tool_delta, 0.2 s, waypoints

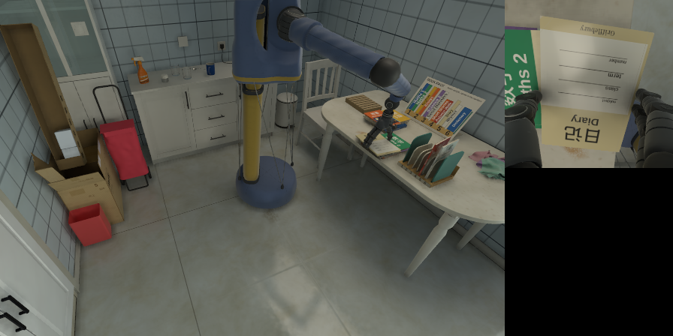R 815 957 1420, 1 100 0, -93 1 -36, 152, tips 0 -93 175, 15 91 177, -15 90 178. Base. Camera 1754, 1 64 77, 100 -1 0

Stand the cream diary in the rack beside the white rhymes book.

R500504501499499480495t500508503i500493503m500496501 B500500500
